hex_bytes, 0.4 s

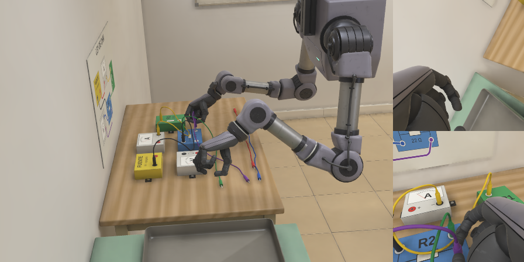R -56 846 1878, -21 79 -57, -87 11 47, 0, tips 15 35 108, 22 55 110, 5 45 62, -12 44 55, -28 41 51. L -3 713 1217, -19 90 -38, 97 12 -21, 10, tips 15 -29 108, 22 -64 109, 5 -44 74, -11 -40 66, -27 -38 59. Base. Camera 918, -2 42 91, 100 6 0

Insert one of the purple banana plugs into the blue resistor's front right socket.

7D6810841800800800FFF800800800800800800800800800800800800800800800800800800800800800E38800800800800800800800800800800800800800800800800800800
